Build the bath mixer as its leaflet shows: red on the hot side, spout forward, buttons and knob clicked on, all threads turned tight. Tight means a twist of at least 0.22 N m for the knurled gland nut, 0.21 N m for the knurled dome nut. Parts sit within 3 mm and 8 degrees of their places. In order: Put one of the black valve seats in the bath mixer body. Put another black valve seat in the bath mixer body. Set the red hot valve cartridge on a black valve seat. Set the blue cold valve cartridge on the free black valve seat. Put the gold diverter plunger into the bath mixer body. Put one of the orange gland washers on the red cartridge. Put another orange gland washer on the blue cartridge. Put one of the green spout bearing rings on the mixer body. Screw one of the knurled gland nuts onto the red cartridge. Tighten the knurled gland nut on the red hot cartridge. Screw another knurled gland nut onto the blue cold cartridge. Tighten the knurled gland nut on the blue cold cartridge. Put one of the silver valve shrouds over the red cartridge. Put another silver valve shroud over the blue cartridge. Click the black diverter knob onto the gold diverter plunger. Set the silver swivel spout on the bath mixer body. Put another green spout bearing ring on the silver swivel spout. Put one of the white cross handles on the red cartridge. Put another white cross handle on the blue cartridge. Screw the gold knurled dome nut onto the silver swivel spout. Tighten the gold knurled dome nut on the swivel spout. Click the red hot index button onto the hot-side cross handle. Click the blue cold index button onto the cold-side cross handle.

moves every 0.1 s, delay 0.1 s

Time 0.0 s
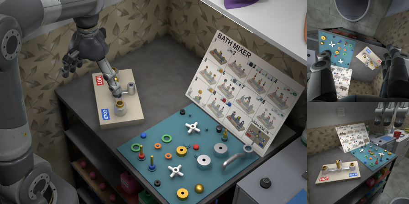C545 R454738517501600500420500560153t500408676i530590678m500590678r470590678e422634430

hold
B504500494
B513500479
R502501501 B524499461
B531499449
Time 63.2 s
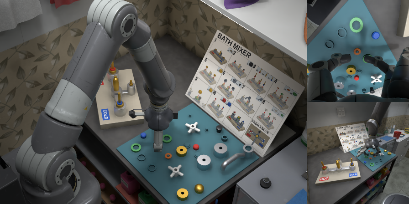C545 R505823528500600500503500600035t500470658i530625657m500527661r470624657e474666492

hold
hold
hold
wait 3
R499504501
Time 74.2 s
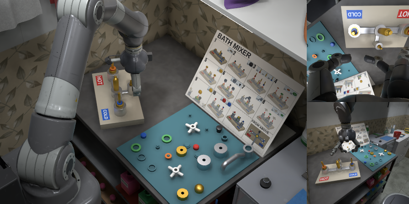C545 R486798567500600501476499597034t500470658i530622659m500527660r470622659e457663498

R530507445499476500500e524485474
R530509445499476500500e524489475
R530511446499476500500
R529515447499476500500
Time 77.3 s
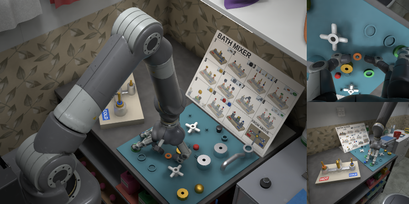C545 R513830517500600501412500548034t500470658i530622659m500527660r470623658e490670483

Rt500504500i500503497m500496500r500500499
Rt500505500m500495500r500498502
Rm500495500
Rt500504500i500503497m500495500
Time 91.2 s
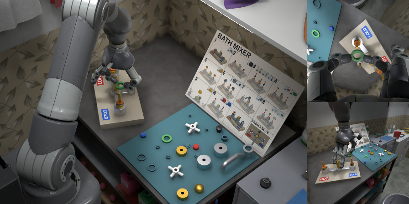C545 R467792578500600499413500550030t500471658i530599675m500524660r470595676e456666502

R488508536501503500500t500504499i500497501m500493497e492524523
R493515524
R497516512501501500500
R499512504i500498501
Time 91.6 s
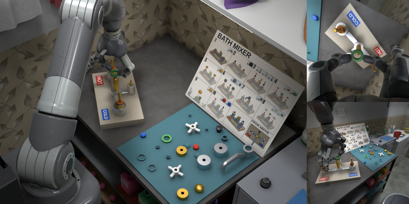C545 R463797592500600499415500553030t500471658i530597676m500524660r470594676e454675510

R500505500m500494498r500501500
Rt500503499i500503498m500496498r500505498
Ri500508496r500509495
Ri500511494r500510494
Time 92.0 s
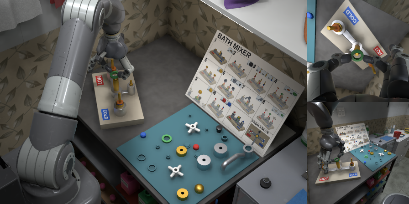C545 R463799593500600500416500554030t500471658i530597675m500524660r470597675e454676510

Ri500509495r500509495
Ri500506496r500506497
Ri500504498r500504498
hold
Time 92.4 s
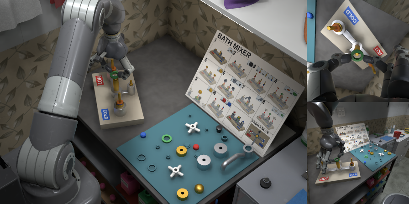C545 R463799593500600500416500554030t500471658i530607670m500524660r470608670e454676510

hold
R500501500
R501503501
R501505501i500501499r500501499
R502505501
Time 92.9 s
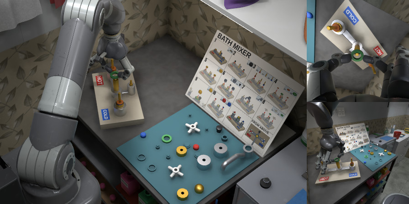C545 R463799593500600500416500554030t500471658i530609669m500524660r470609669e454676511

R501504500
R500504500
R500504500
R500505500
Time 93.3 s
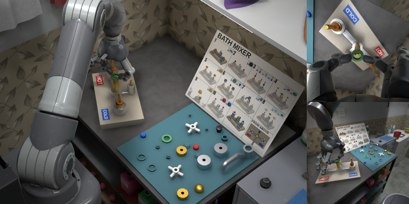C545 R463802593500600500416500554030t500471658i530610668m500524660r470610668e454678512

R500505500
R500505499
R500504500
R500504500
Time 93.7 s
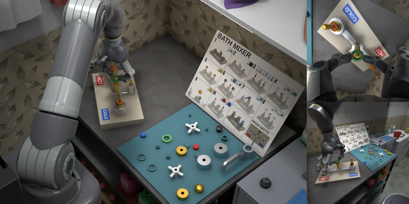C545 R463804593500600500416500554030t500471658i530610668m500524660r470610668e454679512

R500503500
hold
hold
hold
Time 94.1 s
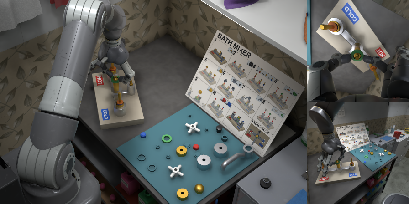C545 R463805593500600500416500554030t500471658i530610668m500524660r470610668e454679513

R500505500
R500510500
R500516500
R501519500
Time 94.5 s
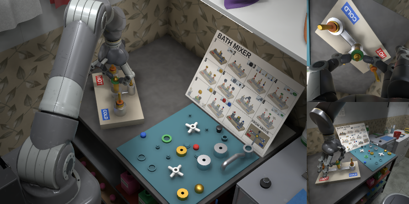C545 R463807593500600500416500554030t500471658i530610668m500524660r470610668e455680513

R501520500
R500517500
R500513499
R500508499
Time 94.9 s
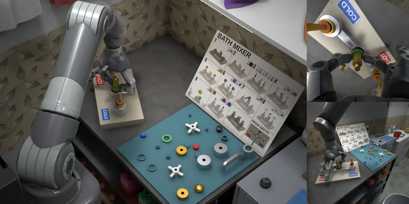C545 R463816593500600500416500554030t500471658i530610668m500524660r470610668e455686516

R500504499
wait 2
Rt500501499m500498499
Rt500500501m500499500
Rt500498500m500502500
Rt500497500m500503500
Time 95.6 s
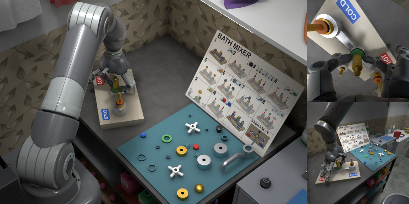C545 R463818593500600500416500554030t500471658i530610668m500524660r470610668e456686517

Rt500495500m500505500
Rt500494500i500504497m500507500r500504497
Rt500497500i500509494m500506500r500509494
Ri500511492r500511492
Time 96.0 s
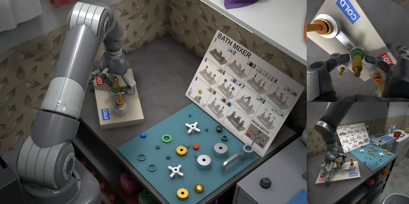C545 R463818593500600500416500554042t500465658i530615665m500531660r470614665e456687517

R500495500i500508493r500509493
R500486500i500505496r500506495
R501473500i500504497
R501459499r500502498
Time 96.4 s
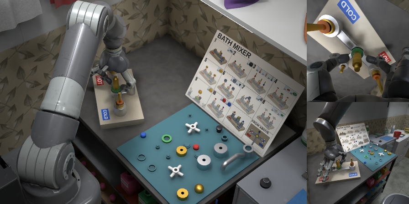C545 R463814593500600500416500554044t500465658i530624658m500533660r470623658e455685516

R500454499
R499459499
R500470500
R500481501
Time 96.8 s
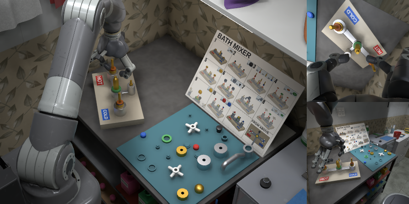C545 R463795593500600501416499554044t500465658i530624658m500533660r470624657e454675510

R500490500
R500496500
hold
hold
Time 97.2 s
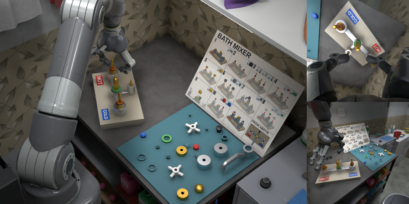C545 R463791593500600500416500554044t500465658i530624658m500533660r470624657e454672508

hold
Rt500498502i500499500m500502502r500499501
Rt500487513i500491507m500515512r500491508
Rt500466520i500485511m500535519r500479515
Rt500455516i500480513m500543515r500471518
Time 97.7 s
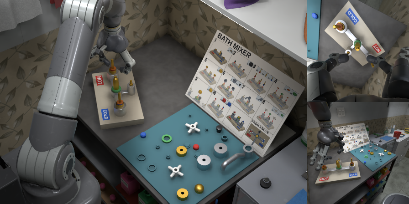C545 R463792593500600500416500554062t500458666i530615665m500543669r470619661e454673508

Rt500458505i500480510m500535506r500475513
hold
Rt500486497i500494501m500512498
hold
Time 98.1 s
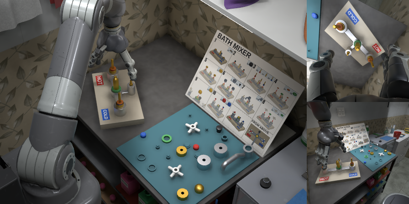C545 R463792593500600500416500554148t500413677i530591679m500584680r470592677e454673508

Rm500504499
R502499496t500508500i500492500m500491500r500490501
R505496490t500512500i500488500m500488500r500487501
R512496478500499500500t500511500i500489500m500489500r500488500
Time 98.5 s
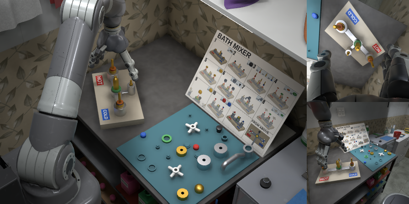C545 R464791592500600500416500554148t500412677i530585679m500584679r470584679e454671507

R520498464t500509499i500490499m500490499r500490499
R526501453500498500500t500507499i500489499m500489499r500490499
R528503447500496500500t500507500i500489500m500489500r500489500
R528505445499495500500t500507500i500488500m500488500r500488500
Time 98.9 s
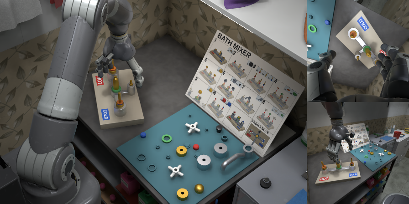C545 R473791575500600501414500551122t500424676i530570678m500569678r470570678e460661495

R529506445499496500500t500508500i500488500m500488500r500487500
R530506446499496500500t500508500i500488500m500488500r500488500e510484474
R529507446499495500500t500509499i500488500m500488500r500488500e510486474
R529507446500495500500t500509499i500488500m500488500r500488500e512489474
